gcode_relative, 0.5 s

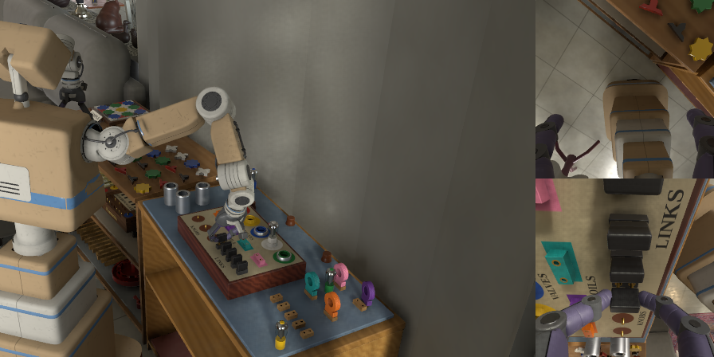R 101 -568 112, 32 31 -89, -67 75 2, 23, tips 0 -20 145, 0 20 146. L 403 70 254, 0 0 -100, 0 -100 0, 126, tips 0 75 146, 0 -74 147. Base. Camera -1322 -980 1079, 87 18 -46, 23 -97 6

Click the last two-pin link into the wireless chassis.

T1 G91 G1 X0.3 Y-1.2 Z9.6 A3.4 B-3.9 C0.2 S8.0
T1 M100 (thumb) 0.0 1.7 -1.1
T1 M100 (index) 0.0 -2.0 -1.6
T2 G91 G1 X0.4 Y-0.8 Z-0.1
